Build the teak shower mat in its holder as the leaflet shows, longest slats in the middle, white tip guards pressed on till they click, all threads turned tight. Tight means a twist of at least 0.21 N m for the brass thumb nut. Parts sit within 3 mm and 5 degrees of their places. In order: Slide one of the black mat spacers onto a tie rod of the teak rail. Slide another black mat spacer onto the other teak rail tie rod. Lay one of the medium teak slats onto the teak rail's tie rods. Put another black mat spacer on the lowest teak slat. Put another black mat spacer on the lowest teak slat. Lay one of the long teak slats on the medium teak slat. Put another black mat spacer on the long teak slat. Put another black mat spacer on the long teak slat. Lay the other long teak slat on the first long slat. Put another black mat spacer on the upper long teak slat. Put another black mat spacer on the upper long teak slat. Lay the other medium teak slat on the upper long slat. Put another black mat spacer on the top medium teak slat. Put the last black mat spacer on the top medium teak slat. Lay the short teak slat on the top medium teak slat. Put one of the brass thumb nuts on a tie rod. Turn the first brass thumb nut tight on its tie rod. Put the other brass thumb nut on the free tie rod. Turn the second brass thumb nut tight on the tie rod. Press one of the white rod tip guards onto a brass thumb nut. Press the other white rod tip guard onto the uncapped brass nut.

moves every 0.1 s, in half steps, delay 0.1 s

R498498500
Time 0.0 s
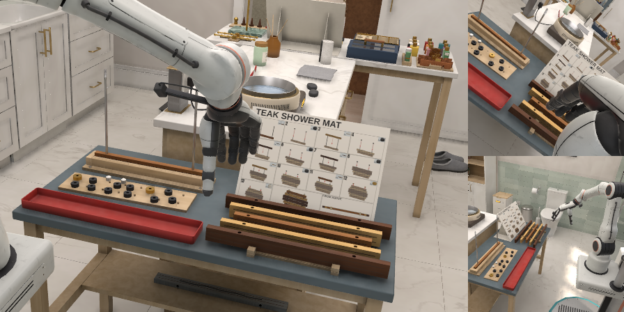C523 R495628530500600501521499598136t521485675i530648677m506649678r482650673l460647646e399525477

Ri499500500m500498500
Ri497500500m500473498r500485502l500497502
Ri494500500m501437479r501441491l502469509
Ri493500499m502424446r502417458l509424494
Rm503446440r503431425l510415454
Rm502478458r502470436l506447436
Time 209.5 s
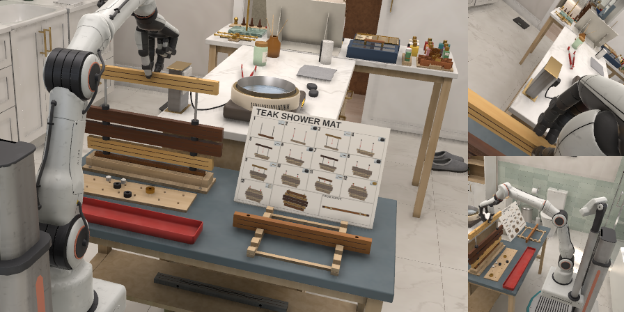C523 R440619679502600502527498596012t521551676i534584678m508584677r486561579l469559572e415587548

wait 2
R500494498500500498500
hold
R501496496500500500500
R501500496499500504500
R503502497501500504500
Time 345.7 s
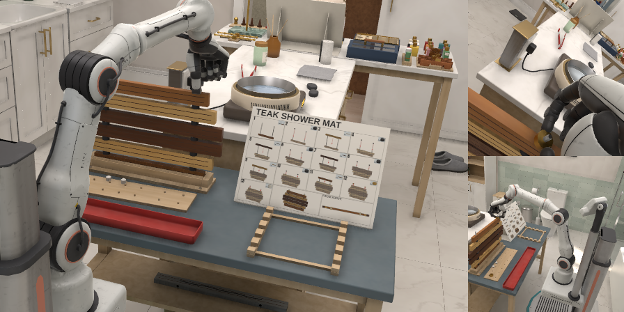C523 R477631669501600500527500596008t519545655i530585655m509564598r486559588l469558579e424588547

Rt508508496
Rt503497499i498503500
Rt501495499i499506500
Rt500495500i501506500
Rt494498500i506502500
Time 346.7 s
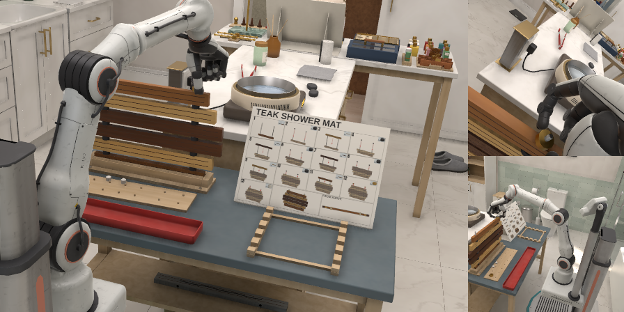C523 R477631669501600500526500596008t508545654i541585655m509564598r486559588l469558579e424588547

Rt507511498i494490497
Rt508507498
Ri495494497
Rt508505498
Rt509505497i494495496
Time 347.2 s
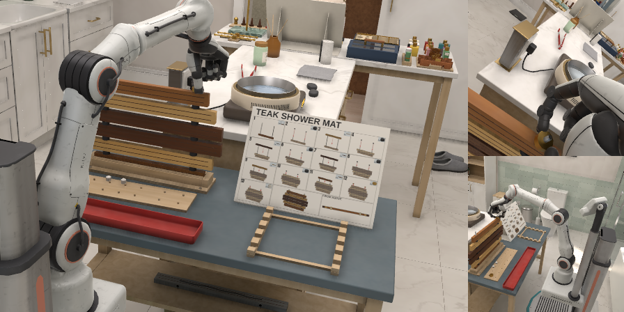C523 R477631669501600500527500596003t512549655i537582656m509564598r486559588l469558579e424588547

Rt510505497i494495496
Rt510506497i493495497
Rt510507497i494494497
Rt510507497i496494497
Ri498494497
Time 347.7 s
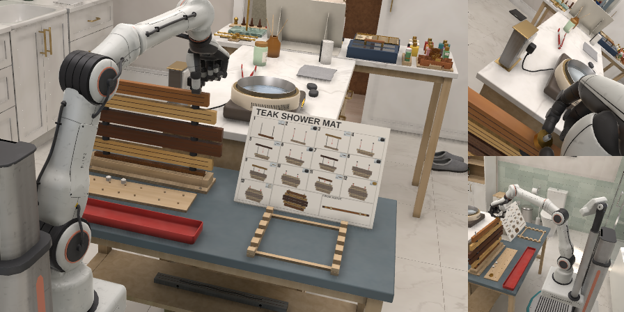C523 R478631669501600500527500596008t520545655i528585656m509564598r486559588l469558579e424588547

Rt504507497i499494497
Rt502501498i499500498
Rt502496500i500505500
Rt502494500i500506501
hold
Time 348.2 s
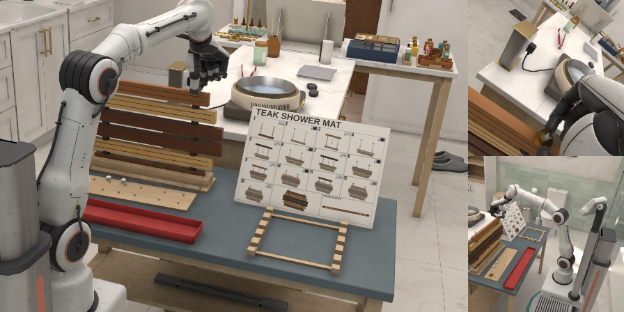C523 R477631669500600500527500596013t524542655i525588655m509564598r486559588l469558579e424588547

Ri500502500
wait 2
Rt500501500i500501501m500500502
Rt500502500i499502501m500499507r500498504l500500502
Rr500497505
Rt499500500i499502500m499499505l500499502
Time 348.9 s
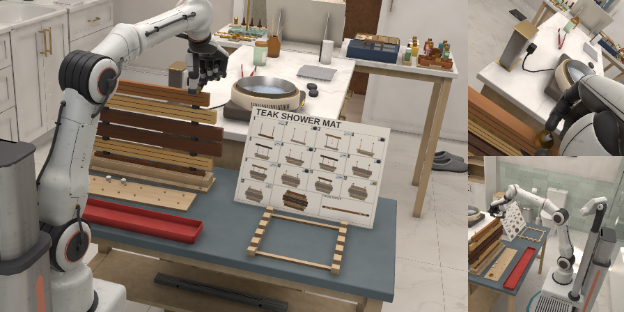C523 R477631669501600500527500596017t524539655i525593656m509563603r486558590l469558580e424588547

R497498497502502500500r500500503l500499502
R495498495t500499500
R495496495502500502500l500500502
Rl501499502
R500498498500500500500
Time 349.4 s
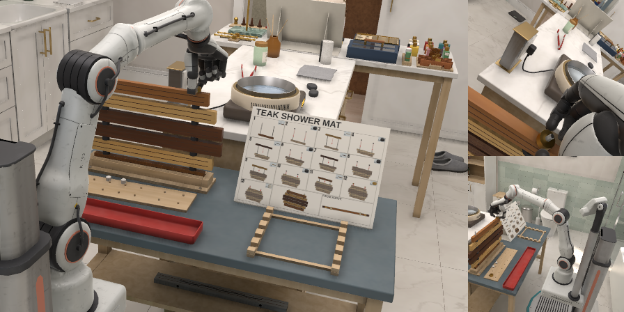C523 R476631669500600501527499596018t524539655i524594656m508562605r486557594l469557583e424587546

hold
Rt500503500i500497500
Rt500505500i500495500
hold
Rt500503500i500495500
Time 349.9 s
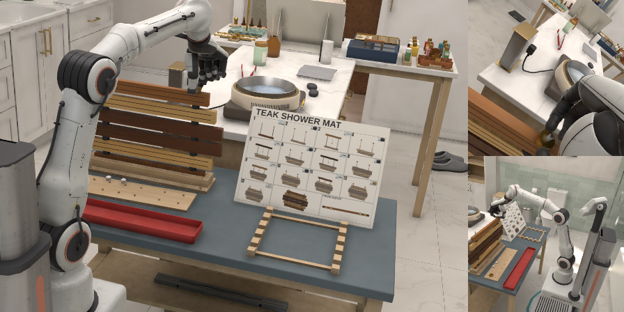C523 R476631669500600501527499596013t524542655i524591657m508562605r486557594l470556584e424587546

Rt500497500i501495500
Rt500498499i500499499
Rt500502498i500497498m500500498r500500498l500500499
Rt501506498i501495497m501500495r500500496l501500496
Rt501506498i501494497r500500496
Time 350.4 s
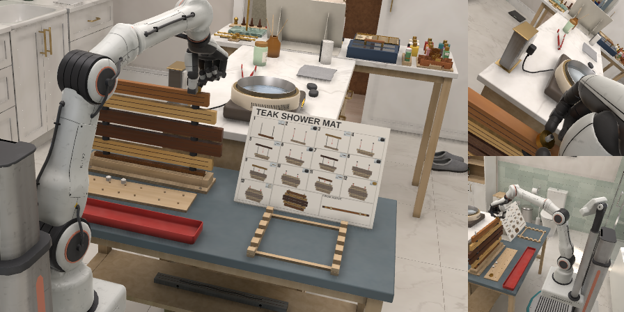C523 R476631669500600501527499596012t524542654i525589656m509562604r486557593l470556584e424587546

Rt501507498i501493497m500500495r500500496l501501496
Ri501493498m500500496r500500496l501501496
Rm500500496r500500496
Rm500500496r500501496l500501497
Rm500500496r500501496l500501497
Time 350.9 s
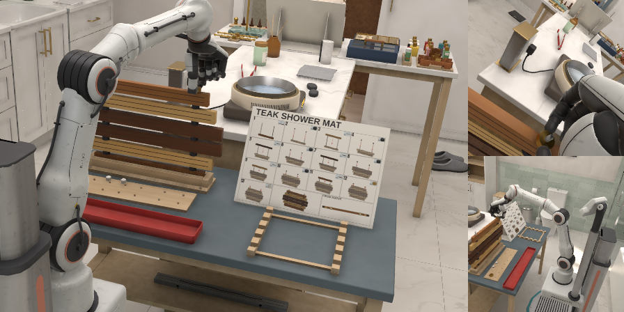C523 R476631669500600501527499596010t524543654i525588656m509562596r486557586l470557577e424587546

Rm500500496r499501496l500501497
Rm500500496r499501496l500501497
hold
Rm500502498r500502498l500501498
hold
hold
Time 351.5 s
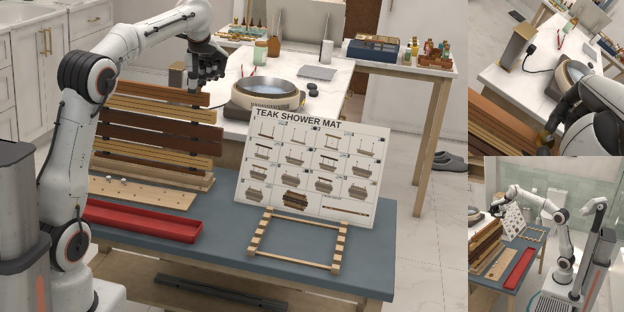C523 R476631669500600501527499596011t524543654i525588656m509564590r486559580l469559572e424587546

Rm500501499r499502499
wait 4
R499498496
hold
hold
hold
Rt501503498i501497498m500500502r500499501l500500501
Rt500496500i500504500m500500503r500499503l500499502
Rt498495500i501505500m500499504r500499504l501499503
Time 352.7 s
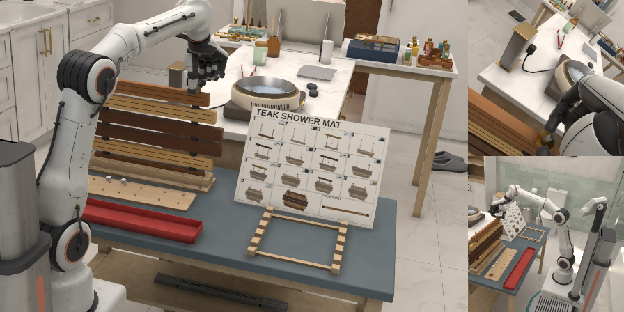C523 R476631669500600501527499596012t525543654i525588656m509564590r486560580l469559572e424587546

Rt493497500i506503500m500499503l501499503
Rt487502500i512498500m500500503r500500503
Rt485506500i514494500m500500503l501500502
Rt490507500i510494500r500500502
Rt498507500i503493499m500500502l501500502
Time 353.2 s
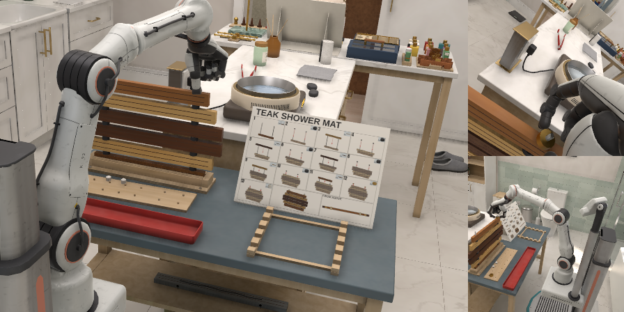C523 R476631669500600501527499596011t509543654i539588656m509564595r486559585l469558576e424587546

Rt504509499i496491498r500499501
Rt507510498i494490497m500500501r500499501
Rt507506498m500500501
Rt507505498i495494497r500500501
Rt508505497i494494496
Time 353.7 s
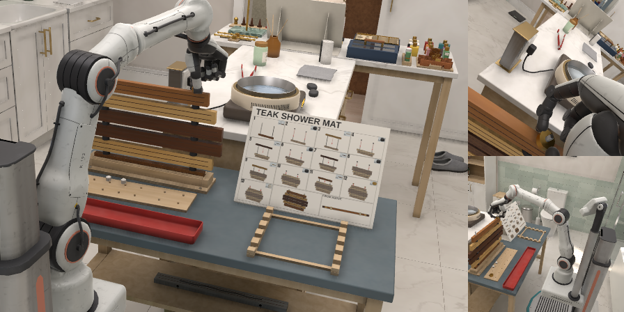C523 R476631669500600501527499596003t511549654i539582656m509564597r486558587l470558578e424587546

Rt509505497i494495496m500500501l500500501
Rt510505497i494495496
Rt511506497i494495496
Rt511506497i494494497
Rt510507497i495493497
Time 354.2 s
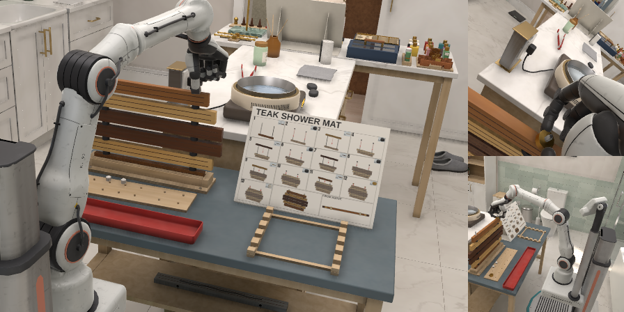C523 R477631668500600501527499596008t518545654i530586656m509564598r486559587l469558579e424587546

Rt508508497
Rt504498500i498502500r500500501
Rt502495500i499505500
Rt501495500i500506500
Rt496497500i504503500
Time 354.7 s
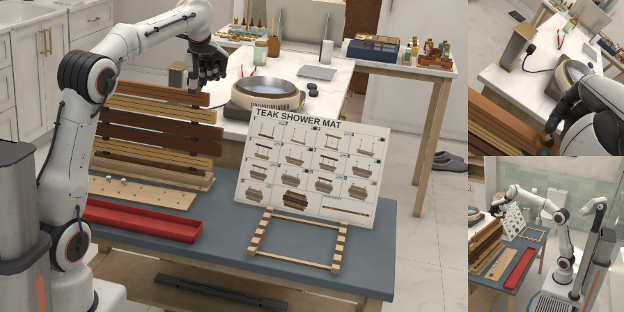C523 R476631668500600501527499596015t524541654i525590656m509564598r486559588l469558579e424587546

Rt490501500i510499500
Rt486504500i514495500
Rt487506500i512494500
Rt494507499i505493499
Rt501509498i498492498
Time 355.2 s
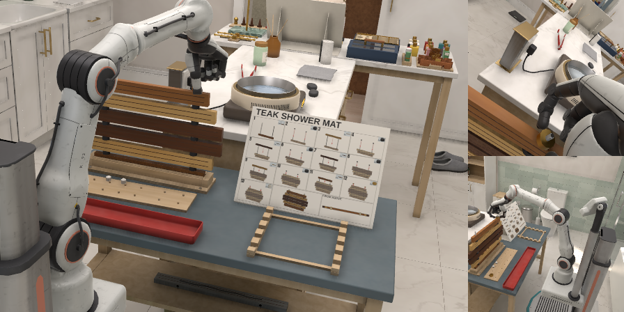C523 R476631669500600501527499596010t508544654i541587656m509564598r486559588l469558579e424587546

Rt506511498i494490497
Rt508507499
hold
Rt508505498i496494497
Rt508504497i494494496
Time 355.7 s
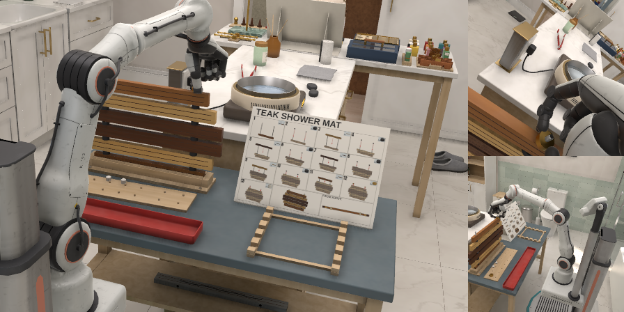C523 R476631668500600501527499596002t511550654i538583656m509564598r486559588l469558579e424587546

Rt509504497i493495496
Rt510505497i493495496
Rt511506497i494495496
Rt511506497i495494497
Rt509507497i496493497
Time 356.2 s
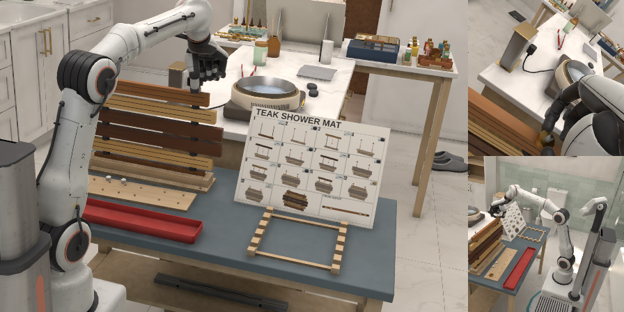C523 R476631669500600501527499596008t519546654i529586656m509564598r486559588l469558579e424587546

Rt504498500i497502500
Rt503496500i499504500
Rt502495500i500506500
Rt498496500i502504500
Rt492499500i508501500
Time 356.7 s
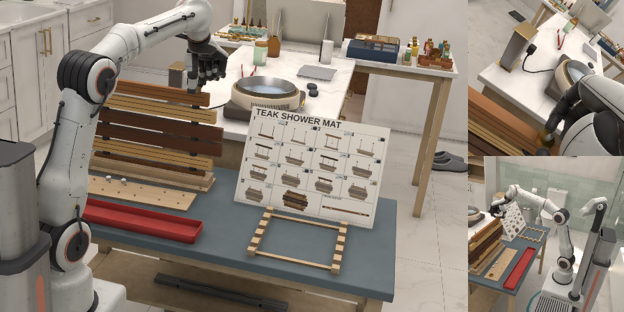C523 R476631668500600501527499596016t524540654i525591656m509564598r486559588l469558579e424587546

Rt486503500i512497500
Rt486506500i514494500
Rt491507500i508493500
Rt499508499i501492499
Rt505510498i495491497
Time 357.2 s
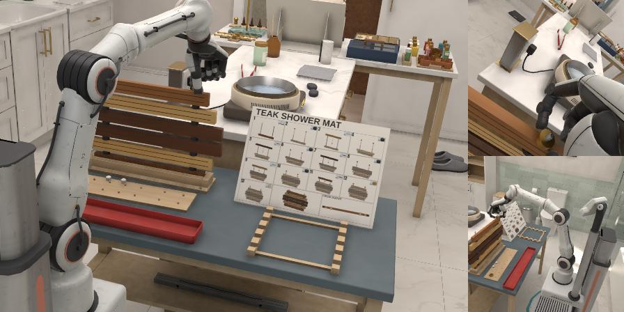C523 R476631668500600501527499596007t508546654i541585656m509564598r486559588l469558579e424587546

Rt507510498i494491497
Rt507505499
Rt507504499i495494497
Rt508503498
Rt509504497i494495496
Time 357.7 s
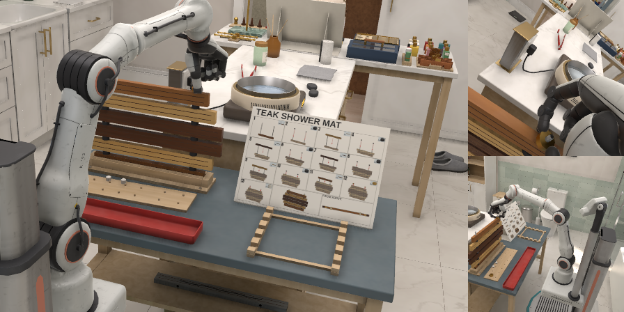C523 R476631669500600501527499596002t511550654i537583656m509564598r486559588l469558579e424587546

Rt511504497i494495496
Rt511505497i493495496
Rt511506498i494494497
Rt511507497i496494497
Ri498494497
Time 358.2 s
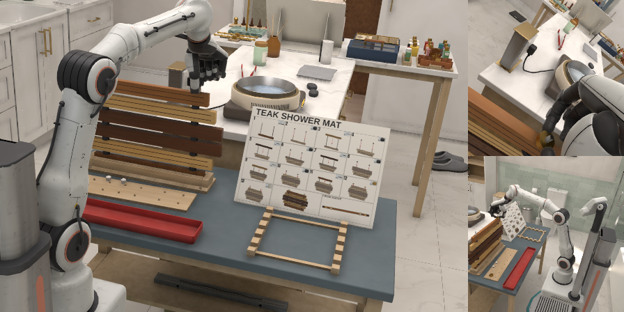C523 R476631669500600501527499596009t518545654i528586656m509564598r486559588l469558579e424587546

Rt506506497i499495497
Rt504499499i499501499
Rt503495500i499506500
Rt503495500
hold
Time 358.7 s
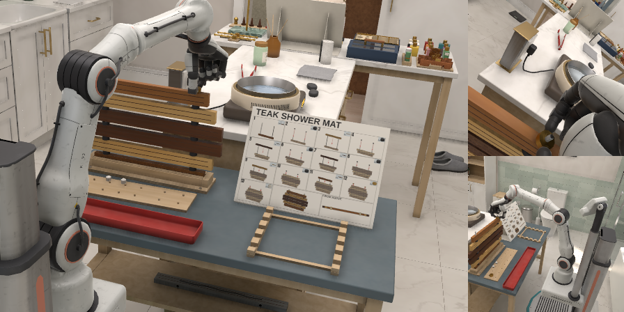C523 R476631668500600501527499596015t524541654i525590656m509564598r486559588l469558579e424587546

hold
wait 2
Ri500501500m500499503r500500501l500500501
Rt500501501m500499507r500500503l501498504
Rm500499506l501498504
R498498498500496500500m500499504r500500503l501498504
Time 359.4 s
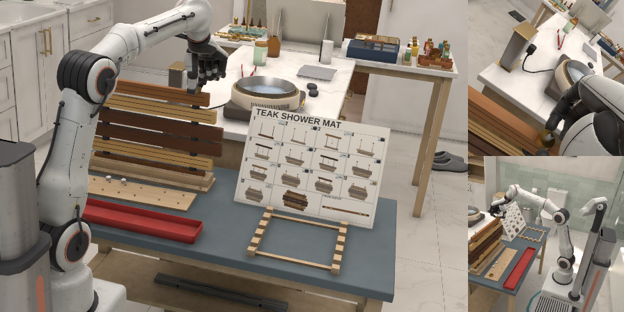C523 R476631668500600501527499596018t524539654i525593656m509563602r486558589l469557581e424587546

R498498500500484500500r500499502
R500498500500474500500r500499502
R500498500500472500500i499500500
R500498498500472500500
R500500498500472502500
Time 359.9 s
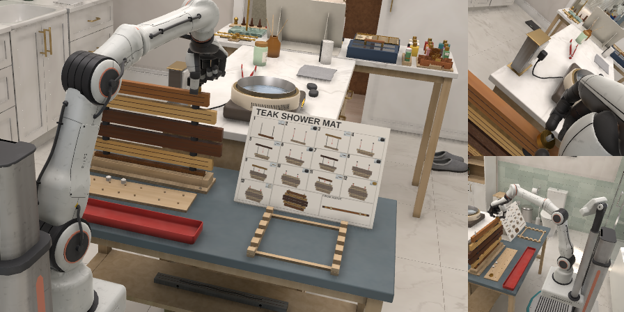C523 R476631669501600501511499599017t525540655i525593656m509562605r486557593l470555585e426588548

R500498500500470502500
R500500500500472502500
R498498498500476502500
hold
hold
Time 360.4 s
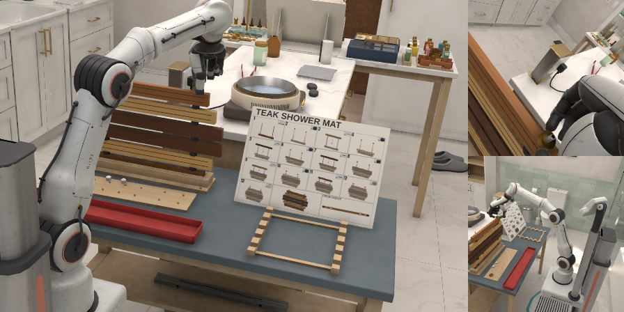C523 R476631669500600501485499599017t525540655i524593656m509562605r486557593l470555585e431591553

R500498498500500500500
Rt500504500i501496500
Rt500505500
Ri501495500
Rt500503500i500495500
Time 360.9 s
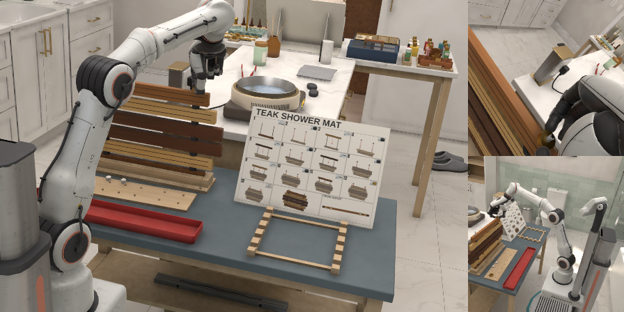C523 R476631669500600500484500599011t525543655i525590656m509562605r486557593l470555585e431591554

Rt500499499i500499499
Rt500507496i501492496m500500497r500500498l500500498
Rt502515493i503485492m500499495r500500496l501500496
Rt502519492i503482491r500500496
Rm500500495r500500496l501501496
Rt502520492i504481491m500500495r500500496l501501496
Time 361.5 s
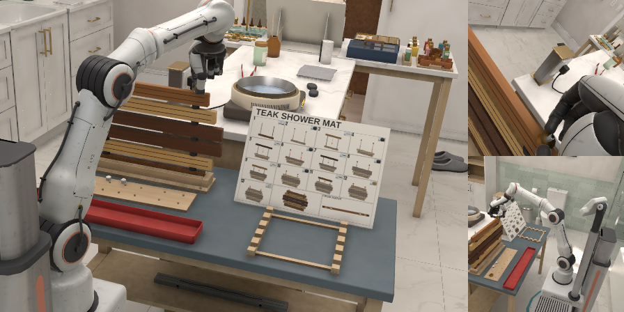C523 R476631669500600500484500599007t525545653i525587655m509561601r486557590l470555581e431591554

Rr500501496
Rm500500496r500501496l500501497
Rm500500496r499501496l500501497
R498498498500504500500
R498498498500514500500m500501496r499501497l500501497
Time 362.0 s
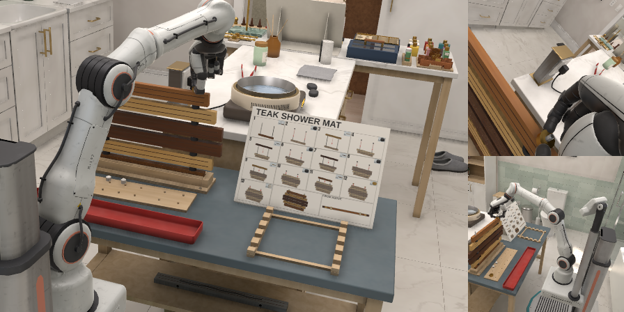C523 R476631669500600501484499599007t525546654i527587656m509561594r486558584l470557576e431591553

R498498498500522500500
R498498498500524500500
R498498498500526498500m500502498r500502498l500501499
R499498496500526498500
R499498496500526498500
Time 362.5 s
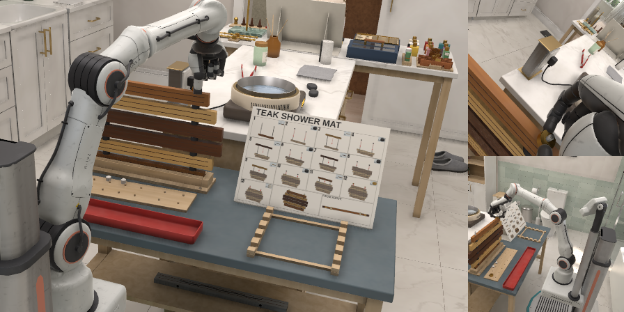C523 R476631669500600501503499600007t523546654i527586656m509563590r486559580l469559573e428589550

R500498498500526500500
R500498498500526500500
R501498496500526498500t508519491r500501499
R501496496500528498500
R501496496500526498500
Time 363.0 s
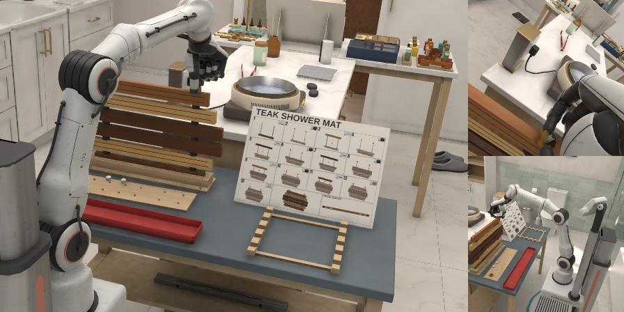C523 R476631669499600501527499596007t520546654i528586656m509564589r486561579l469559572e424587546

R501498496500526500500
R501496496500528500500
R500496498500526498500t509519491
R500496498498518498500
R499496496498512500500
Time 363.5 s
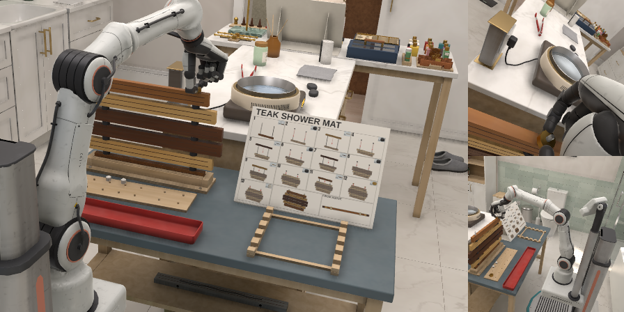C523 R476631669499600501549499587008t520546654i528586656m509564589r486561579l469559572e421586545

R501498496500510500500
R501498496500510500500t510520491
R500496498500510500500
R500496498500510500500
R498498498500510500500
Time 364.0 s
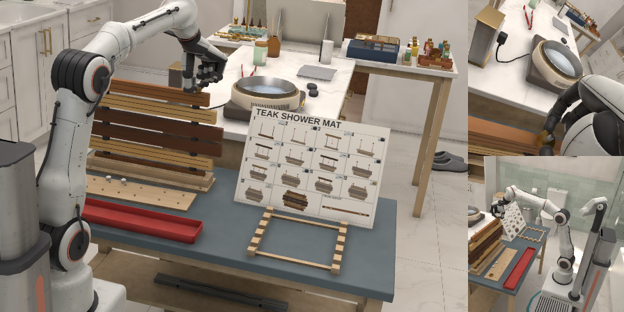C523 R476631668499600501557500582008t521546654i528586656m509564589r486561579l469559572e421586545

R499498496500512498500
R499496496500512500500t511520491
R498496498498510500500
R500498498500498500500
hold
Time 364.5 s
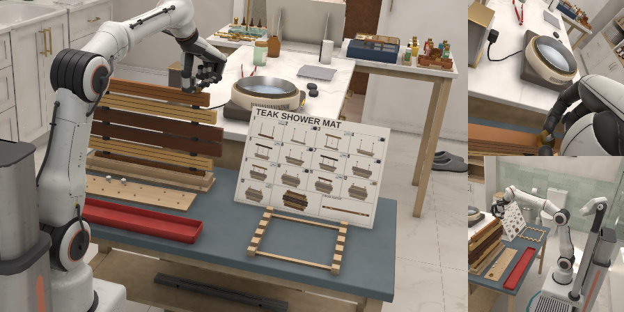C523 R476631668500600501563500578008t522546654i528586656m509564589r486561579l469559572e420586545

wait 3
Rt508516493i501484492
Rt503506498i500494498
Rt500499500i500500501
Rt500499500i500501500
Rt501499500i500502500
Rt501499499i500502499
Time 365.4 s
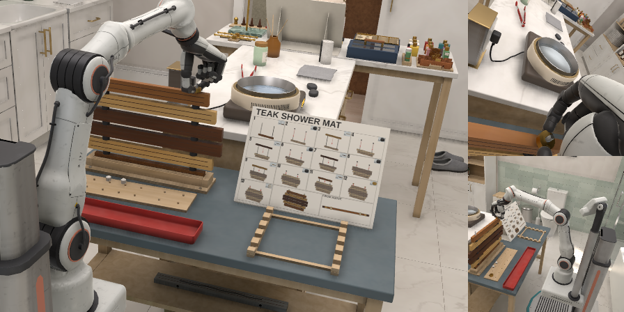C523 R476631668499600501561499579011t522544654i527588657m509564589r486561579l469559572e420586545

Rt501495500i500505499m500499502r500499501l500499501
Rt501495501i498506500m500499508r500498506l501498505
Rt501497500i497504500m500497510r500498505l500498504
Rt501500500m500498510r500498509l501498507
Rm499500508l501499505
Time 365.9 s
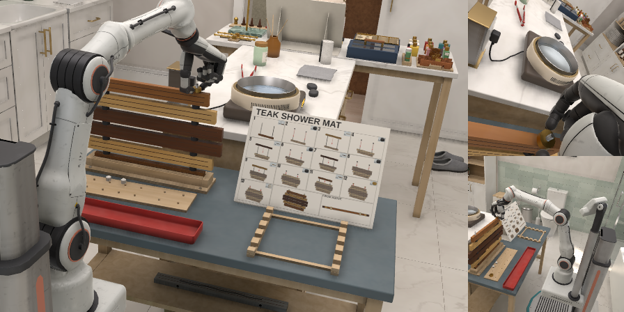C523 R476631668499600501561499579018t524539654i525594656m509561598r486559584l469557577e420586545

Rm499501506r500500505l501500504
Rr500500503l501500502
Rm500500502r500500503l500500502
Rl500500502
R498496498t500498500i500501500r500499502l500500502
R498484498
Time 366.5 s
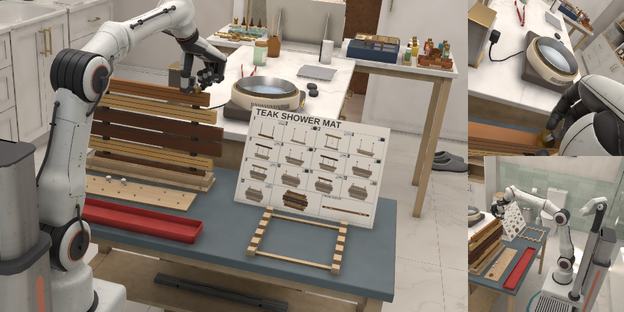C523 R476631668499600501561499579017t524539654i524595656m509562605r486558593l469556583e420586545

R500468498l501499501
R501454496
R498450489
R492458472
R486472452
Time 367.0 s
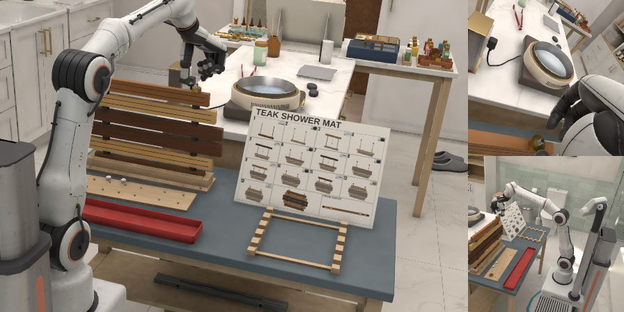C523 R476623668500600501561499579020t524538654i524596656m509562605r486557594l470555585e421587546

R480482430
R472492420500496500500
R459512436500490500500
R446534458498482500500
R434556482498474500500
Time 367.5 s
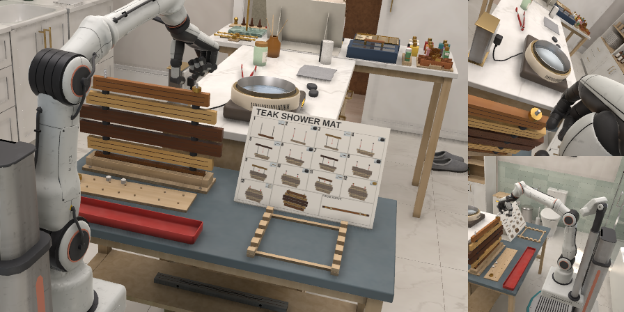C523 R469620651500600503559498581020t524538654i524596656m509562605r486557594l470555585e413583529

R427568496498468502500
R422574501498466502500
R422572501500466502500
R422574501500466502500
R424572502502466502500
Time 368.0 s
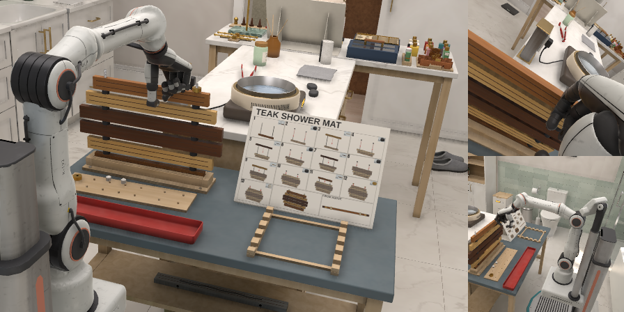C523 R449638650500600501533499594020t524538654i524596656m509562605r486557594l470555585e409583519

R423574504502466502500
R424574502502466502500
R422574501500468502500
R422572501502466502500
R421572503502466502500
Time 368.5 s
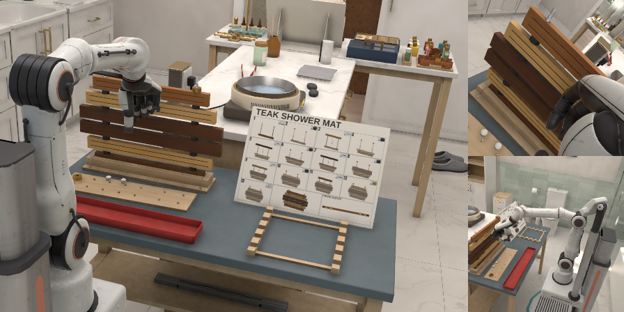C523 R428658651501600500502500600020t524538654i524596656m509562605r486557594l470555585e409583518

R421574503502466502500
R424576502502466502500
R424574502502466502500
R423574504501466504500
R423572504501468504500
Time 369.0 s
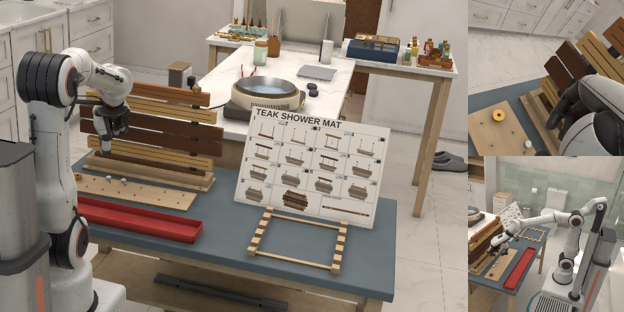C523 R407678652501600501470500596020t524538654i524596656m509562605r486557594l470555585e410583524

R426570502500468502500
R432564502502470502500
R449550501502478502500
R465532501502486502500
R481514502501492504500
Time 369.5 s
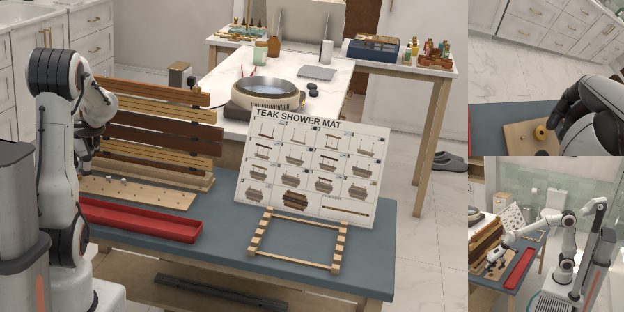C523 R389696653501600500446500584020t524538654i524596656m509562605r486557594l470555585e410584536

R494504501
hold
hold
hold
hold
